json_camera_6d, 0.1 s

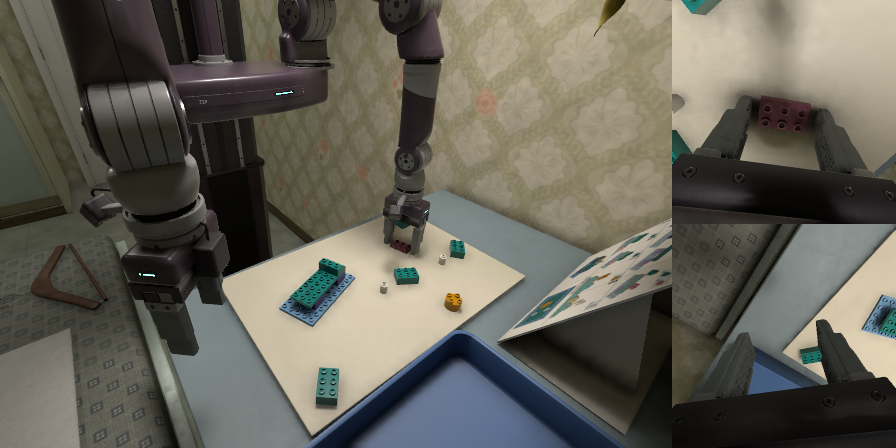R -162 110 382, -1 85 53, 10 -52 85, 64. L 163 48 807, -1 85 52, -78 -33 53, 64. Base. Camera 1269, 1 -85 -53
{"right": {"position": [-0.162, 0.110, 0.382], "rotation": [-0.995, -0.064, 0.081, 0.102, -0.525, 0.845], "gripper": 0.064}, "left": {"position": [0.163, 0.048, 0.807], "rotation": [-0.623, 0.403, -0.670, -0.782, -0.330, 0.529], "gripper": 0.064}, "base": [0.000, 0.000, 0.000]}

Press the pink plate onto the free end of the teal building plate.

{"right": {"position": [-0.161, 0.110, 0.382], "rotation": [-0.995, -0.064, 0.081, 0.102, -0.525, 0.845], "gripper": 0.064}, "left": {"position": [0.163, 0.048, 0.807], "rotation": [-0.623, 0.403, -0.670, -0.782, -0.329, 0.529], "gripper": 0.024}, "base": [0.000, 0.000, 0.000]}
